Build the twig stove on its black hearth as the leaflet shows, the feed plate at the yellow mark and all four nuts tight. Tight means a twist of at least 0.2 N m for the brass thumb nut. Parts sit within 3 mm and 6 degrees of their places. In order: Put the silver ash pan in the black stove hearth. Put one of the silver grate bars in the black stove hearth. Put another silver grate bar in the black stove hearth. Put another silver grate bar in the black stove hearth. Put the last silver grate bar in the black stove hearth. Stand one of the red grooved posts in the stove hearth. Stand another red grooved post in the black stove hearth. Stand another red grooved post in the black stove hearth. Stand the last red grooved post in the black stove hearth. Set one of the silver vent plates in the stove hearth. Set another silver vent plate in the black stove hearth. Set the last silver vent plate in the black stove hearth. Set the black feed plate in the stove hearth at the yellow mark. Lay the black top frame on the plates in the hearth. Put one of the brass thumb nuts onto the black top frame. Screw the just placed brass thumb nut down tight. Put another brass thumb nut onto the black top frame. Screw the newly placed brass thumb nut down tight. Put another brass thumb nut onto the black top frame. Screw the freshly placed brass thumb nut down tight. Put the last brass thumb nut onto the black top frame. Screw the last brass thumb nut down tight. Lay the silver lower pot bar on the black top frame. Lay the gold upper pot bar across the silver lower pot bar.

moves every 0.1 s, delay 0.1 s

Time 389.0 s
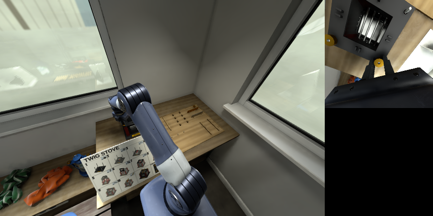C544 R428668377500600499589500455026e476562324

R501499499500552500500
R500499499500551500500
R500499500500552500500
R500499500500553500500
R500499500500552500500
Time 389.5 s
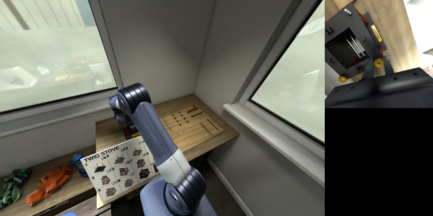C544 R429668377500600500503500400026e476562324

R500499500500552501500
R500499500500551501500
R500499500500551500500
R500499501500551500500
R500499501500551501500
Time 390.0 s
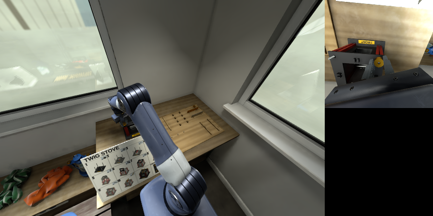C544 R429668376501600500419500442026e476562324

R501499501500552501500
R501499500500552500500
R501499499500552500500
R501499499500552500500
R501499499500552500500
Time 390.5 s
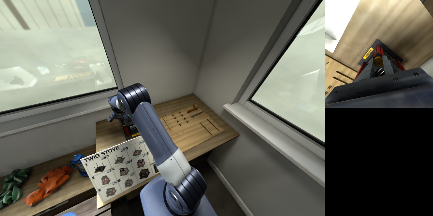C544 R428668377500600500406500535024e476562324

R501499499500552500500
R501499500500551500500
R501499500500551500500
R500499500500552500500
R500499500500551500500
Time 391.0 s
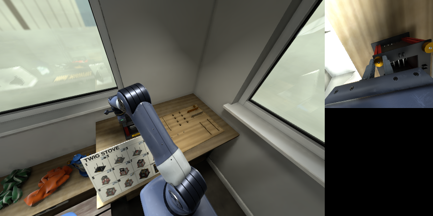C544 R429668377500600499477501597024e476562324

R500499500500550500500
R500498500500544500500
R500498500500536500500
R500498500500521500500
hold
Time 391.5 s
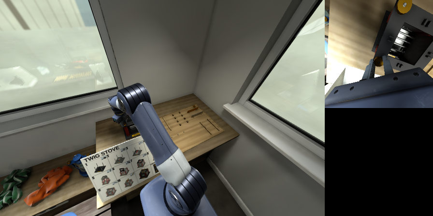C544 R429668376500600499553500585024e476562324

hold
hold
R501498500500485500510
R501498500500469500509
R501499500500458500500
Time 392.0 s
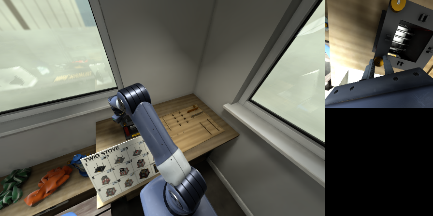C544 R428668377500600500542500591034e476562324

R501500500500450501500
R501500499500446501500
R501499499500445500500
R501499499501446500500
R501499499500445500500
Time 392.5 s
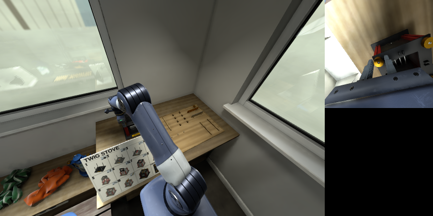C544 R428668377500600500450500586033e476562324

R502499499500446500500
R502499500500446500500
R501499500500445500500
R501499499500444500500
R501499499500446500500
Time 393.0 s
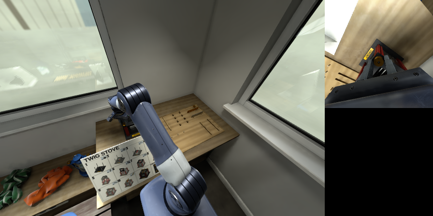C544 R428668377500600500400500500033e476562324

R501499500500446500500
R501500500500445500500
R501499499500446501500
R501499499500445501500
R502499499500445500500
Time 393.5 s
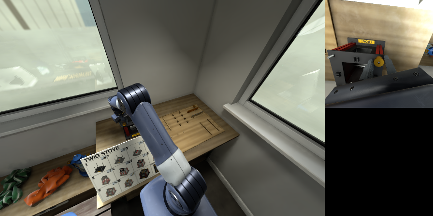C544 R428668377499600500449499414033e476562324

R502499499501445500500
R501499499501446500500
R501499499500446500500
R501500500500445500500
R501499500500445500500
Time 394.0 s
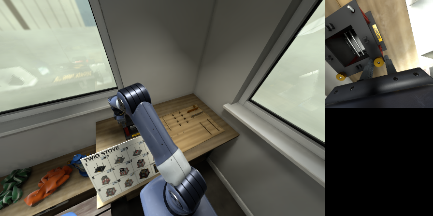C544 R428668376500600499548500412033e476562324

R501499499500445500500
R501499499500445500500
R501499499501447500500
R501499500501454501500
R501499500500466501467
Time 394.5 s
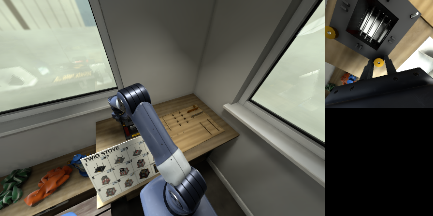C544 R428668376500600500599500485033e476562324

R502499500500494500500
R501499499500522500500
R501499499500541500500
R501499499500551500500
R501499499500555500500
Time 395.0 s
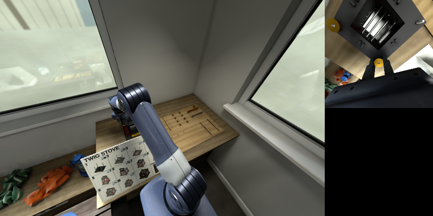C544 R428668377500600500596500471024e476562324

R501499499500555500500
R501499499500554500500
R501499499500555500500
R501499499500554500500
R501499499500555501500
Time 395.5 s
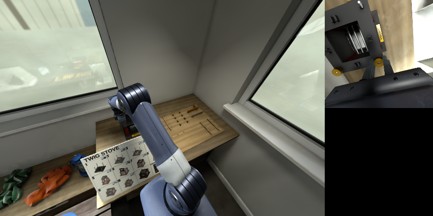C544 R429668377500600500523500403024e476562324

R501499499500554501500
R501499500499554500500
R501499500500555500500
R501499500500554500500
R501499500500554501500
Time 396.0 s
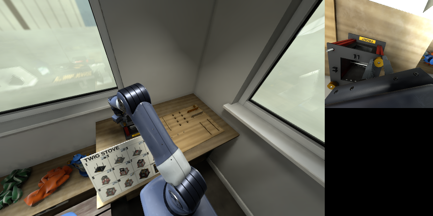C544 R429668376500600500429500430024e476562324

R501499500500555501500
R501499500500554500500
R501499500500555500500
R501499500500556500500
R501499500500555500500
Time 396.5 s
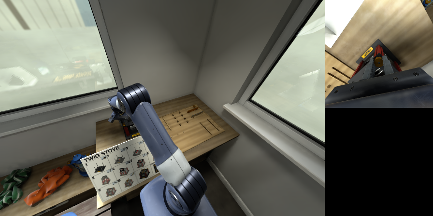C544 R428668376500600500401500515024e476562324

R501499500500554500500
R502499500500554500500
R502499500500554500500
R502499500500555500500
R502499500500555500500
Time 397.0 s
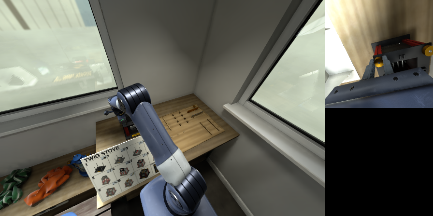C544 R428668377500600500473500596024e476562324

R502499500500553500500
R502498499500546500500
R502498499500535500500
R502498499500520500500
hold
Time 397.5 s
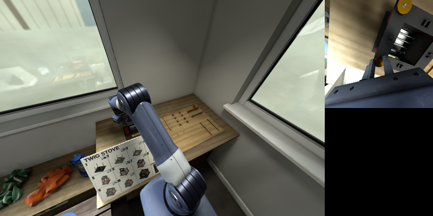C544 R428669377500600500553500585024e476562324

hold
hold
R502498499500485500510
R502498499500470500509
R501499499500457500500
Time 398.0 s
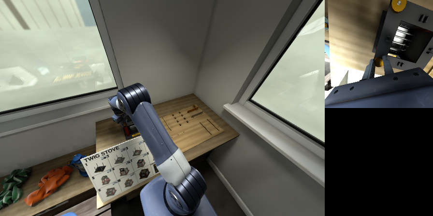C544 R429668376500600500542500591032e476561324

R501500500500449500500
R501500500500446500500
R501499499500446500500
R501499499500446500500
R501499499500446500500
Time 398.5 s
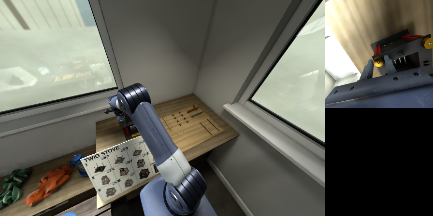C544 R428668377500600500450500586033e476562324

R501499500500445500500
R501499499500446500500
R501499499500446501500
R501499500500446501500
R502499500500446500500
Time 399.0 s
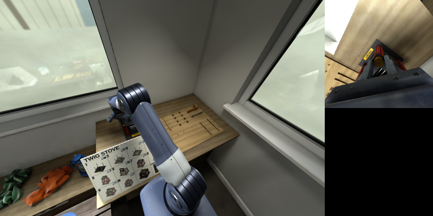C544 R428668376500600500400500510033e476562324

R501499499500446500500
R501499499500446500500
R501499499501446500500
R501499500501445500500
R501499499500445500500
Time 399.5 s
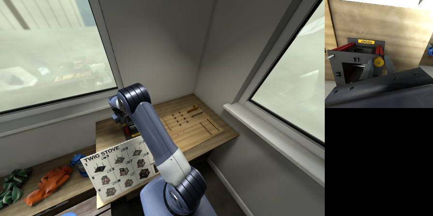C544 R428668377500600500449500414033e476562324

R502500499500446500500
R501499500500446500500
R501499500500446500500
R501499499500444500500
R501499499500445500500
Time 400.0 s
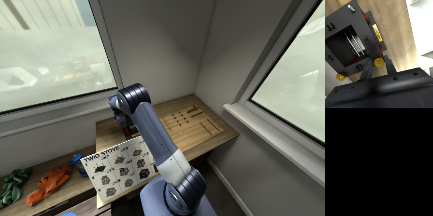C544 R428669377500600499549499413033e476562324

R501499500500446500500
R501499500500446501500
R501499499500446501500
R501499499501454500500
R501499499501467500467
